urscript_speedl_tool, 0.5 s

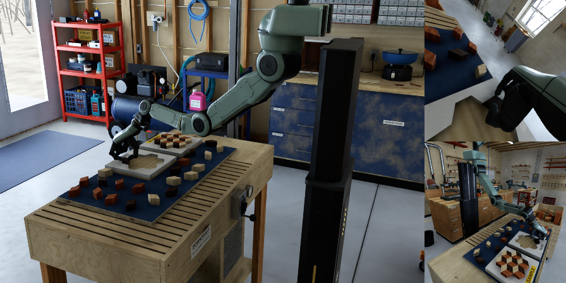R -387 775 1800, 3 100 0, -100 3 -8, 13, tips 23 33 129, 23 77 131, 8 53 76, -14 51 68. Base. Camera 827, 0 36 93, 100 0 0

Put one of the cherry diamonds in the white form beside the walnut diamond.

speedl(in_tool([0.029, 0.017, -0.045, 0.00, 0.00, 0.00]), a=5)
rq_move(207)
set_thumb([-0.004, -0.012, 0.000])
set_index([-0.002, 0.018, 0.000])
set_middle([0.000, -0.002, 0.016])
set_ring([0.000, -0.003, 0.013])
set_base([0.000, 0.000, 0.000])
